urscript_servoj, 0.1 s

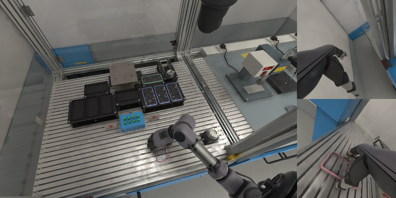R joints -13 15 123 46 -87 -52, 344 -227 819, -1 0 -100, 43 90 0, 82, tips 15 -2 125, 25 95 126, 5 95 126, -15 95 122, -38 94 107. L joints 46 64 95 68 -100 -4, 499 575 1250, 3 4 -100, -99 16 -3, 96, tips 15 12 123, 26 -105 124, 5 -106 125, -16 -106 122, -40 -102 103. Torso joints 479. Base. Camera 216 -44 1581, 44 -35 -83, -62 -78 0
servoj([-0.2222, 0.2697, 2.1429, 0.8060, -1.5136, -0.8997]) # right
rq_move(38) # right
set_thumb([0.015, -0.002, 0.125]) # right
set_index([0.025, 0.095, 0.126]) # right
set_middle([0.005, 0.095, 0.126]) # right
set_ring([-0.015, 0.095, 0.122]) # right
set_little([-0.038, 0.094, 0.107]) # right
servoj([0.8084, 1.1163, 1.6562, 1.1928, -1.7407, -0.0697]) # left
rq_move(0) # left
set_thumb([0.015, 0.012, 0.123]) # left
set_index([0.026, -0.105, 0.124]) # left
set_middle([0.005, -0.106, 0.125]) # left
set_ring([-0.016, -0.106, 0.122]) # left
set_little([-0.040, -0.102, 0.103]) # left
set_torso([0.479])
set_base([0.000, 0.000, 0.0000])

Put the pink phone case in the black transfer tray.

servoj([-0.2236, 0.2625, 2.1314, 0.7990, -1.5058, -0.9122]) # right
rq_move(64) # right
set_thumb([0.015, 0.004, 0.125]) # right
set_index([0.024, 0.088, 0.126]) # right
set_middle([0.005, 0.088, 0.126]) # right
set_ring([-0.015, 0.089, 0.122]) # right
set_little([-0.036, 0.087, 0.109]) # right
set_base([0.000, 0.000, -0.0001])
